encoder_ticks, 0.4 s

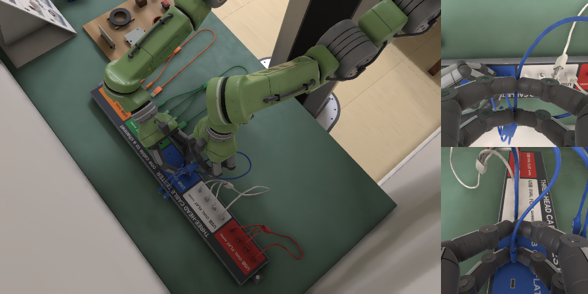R joints 4 14 37 30 88 -94 22, 612 -21 57, 17 84 -52, 98 -18 3, 0, tips 18 -8 141, 18 5 142, -18 7 147, -18 -10 147. L joints -19 10 54 49 133 130 45, 584 27 140, 14 -4 -99, 28 96 0, 0, tips 18 8 131, 18 -5 131, -18 -7 132, -18 7 132. Torso joints 732. Base. Camera 829 185 980, -32 -17 -93, -61 79 6
2092,2204,2468,2389,3046,978,2295,0,18,-8,141,18,5,142,-18,7,147,-18,-10,147,1833,2159,2657,2603,3557,3528,2563,0,18,8,131,18,-5,131,-18,-7,132,-18,7,132,732,0,0,2048

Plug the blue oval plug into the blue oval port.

2092,2206,2468,2388,3046,977,2296,20,18,-20,145,18,19,147,-18,14,147,-18,-15,146,1833,2160,2655,2603,3558,3526,2564,0,18,1,126,18,6,124,-18,4,124,-18,-5,125,732,0,0,2048
